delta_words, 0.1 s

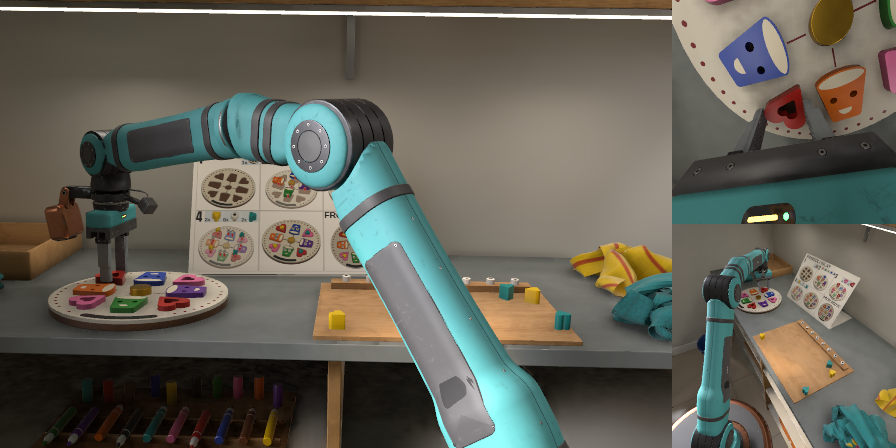R -413 365 1380, 0 100 0, -18 0 -98, 51. Camera 404, 0 19 98, 100 -2 0

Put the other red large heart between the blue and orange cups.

R down 6 tipaway 0 close 10
